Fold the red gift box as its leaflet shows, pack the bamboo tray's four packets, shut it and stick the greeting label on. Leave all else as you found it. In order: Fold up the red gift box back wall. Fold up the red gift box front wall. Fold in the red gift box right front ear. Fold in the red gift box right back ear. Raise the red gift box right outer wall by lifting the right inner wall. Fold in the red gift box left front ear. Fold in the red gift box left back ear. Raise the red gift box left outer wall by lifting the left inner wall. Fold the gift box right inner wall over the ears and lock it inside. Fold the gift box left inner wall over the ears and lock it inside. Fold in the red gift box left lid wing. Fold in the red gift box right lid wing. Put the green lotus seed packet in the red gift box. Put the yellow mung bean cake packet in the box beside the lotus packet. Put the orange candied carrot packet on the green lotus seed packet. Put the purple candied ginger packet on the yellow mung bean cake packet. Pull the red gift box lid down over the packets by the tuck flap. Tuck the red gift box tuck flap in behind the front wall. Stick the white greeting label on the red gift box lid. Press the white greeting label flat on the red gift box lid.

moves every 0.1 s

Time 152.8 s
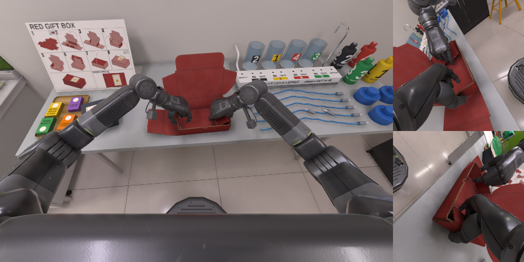C559 R521647351510594532401512494043t514505624i514581625m506544571r490540564l478540558e586609280 L480640342500600497402500483022t515479624i515428625m506457574r490460566l479460559e401600289 E500558

L524499502489497498500
L522500497491497498500
L521501493492497498500
L516502489494497499500
L513501488496498499500t500498500
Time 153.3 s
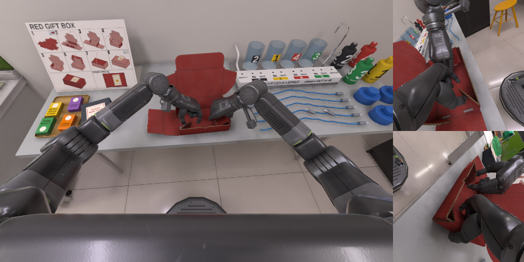C559 R521647351510594532401513494043t514505624i514581625m506544572r490540565l479540558e586609280 L491640340504598481403500477023t515480624i515428625m506457574r490460566l479460559e410601293 E500558

L509500488
L506500490
L503500493t501498500
L500500498501500500500
L495500506503500501500t503498500
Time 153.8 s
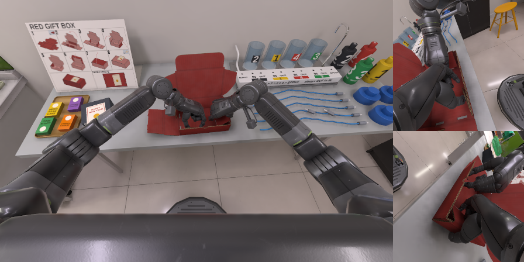C559 R521647351510594532401513494043t514505624i514581625m506544572r490540565l479540558e586609280 L494640336505598480403500477022t513479624i515428625m506457574r490460566l479460559e410603292 E500558

L489499514505499501500t504498500
L481498518507497502500
L474498516507496502500
L470498511507494500500e475495490
L468496505505492497500t500501500
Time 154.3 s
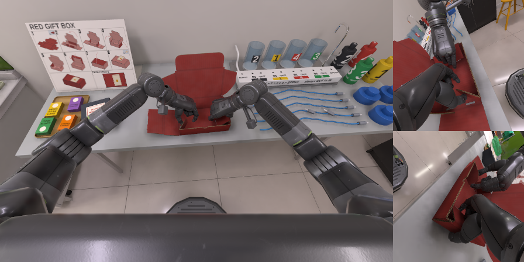C559 R521647351510594532401512494043t514505624i514581625m506544572r490540565l479540558e586609280 L485640343503599490404500472020t516478624i515428625m506457574r490460566l479460559e404601290 E500558

L466486501502487494500t499501500
L464475499499482491500
L462471500497478490500
L460475500495476489500
L458483501492477488500
